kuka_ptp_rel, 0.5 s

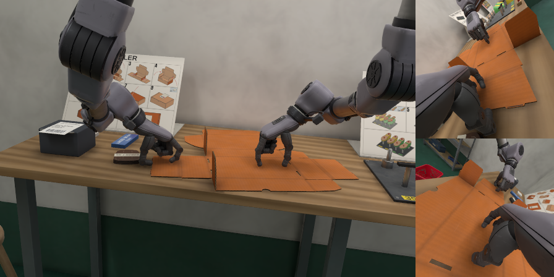R joints 2 -1 69 -142 74 79, 361 -61 17, 0 0 -100, 1 100 0, 39, tips 16 9 125, 24 82 125, 5 44 73, -11 40 65, -27 38 59. L joints -7 21 64 -106 59 77, 345 256 0, 3 -7 -100, -41 91 -8, 29, tips 16 -16 108, 24 -77 109, 5 -44 75, -11 -40 66, -27 -38 60. Torso joints 648. Base. Camera -601 171 371, 96 -4 -29, -3 -100 6

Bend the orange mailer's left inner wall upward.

R: PTP_REL {A1 0.00, A2 0.15, A3 0.08, A4 0.08, A5 0.08, A6 0.01}
R: GRIP(48.0)
L: PTP_REL {A1 -0.63, A2 -0.41, A3 2.51, A4 -1.40, A5 0.23, A6 2.26}
SET_base({forward 0.0, left 0.3, turn_left 0.03})
